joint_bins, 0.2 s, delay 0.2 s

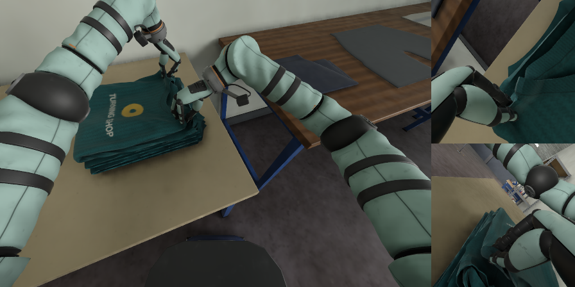R joints 86 31 -46 85 137 -79 -27, 499 89 108, -13 37 -92, -33 86 39, 0, tips 12 31 105, 18 42 106, 3 43 106. L joints 101 35 -45 46 110 -117 -2, 698 169 111, -6 44 -89, -37 82 43, 0, tips 12 -30 106, 18 -42 105, 3 -42 106. Torso joints 120. Base. Head 0 40. Camera 233 0 406, 53 0 -85, 0 -100 0

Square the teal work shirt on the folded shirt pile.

127 130 129 128 130 126 127 0 128 128 128 128 128 128 128 128 128 130 124 127 123 124 131 126 0 128 128 128 128 128 128 128 128 128 128 128 128 128 128 128
